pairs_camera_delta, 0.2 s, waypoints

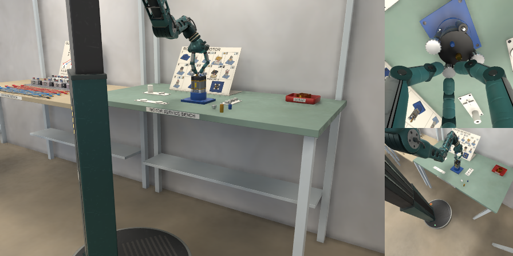R 26 -296 1692, -1 96 26, -100 -1 0, 20, tips 0 -18 151, 16 9 151, -16 9 151. Base. Camera 1166, 0 -96 -26

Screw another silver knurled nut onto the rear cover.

position x=+1 y=+1 z=-1 rotation rx=+0.1 ry=-29.0 rz=-7.8 grip=-3 thumb thumb_x=+0 thumb_y=+0 thumb_z=+0 index index_x=-1 index_y=-1 index_z=-1 middle middle_x=+0 middle_y=-1 middle_z=+0 | base forward=-1 left=+0 turn_left=+0.0
